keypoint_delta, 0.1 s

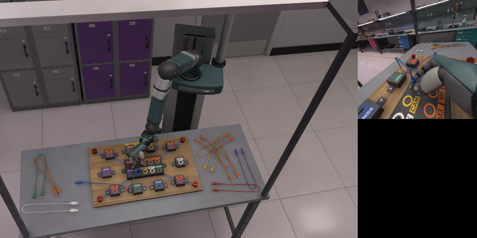R -46 1781 1102, 19 64 -74, -96 -4 -28, 5, tips 15 32 124, 16 58 125, 7 46 62. Base. Camera 1846, 8 77 63, 100 -10 0

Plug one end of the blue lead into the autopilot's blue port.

R501514507494484485503484489t499524490i504478491m500500500 B500500500
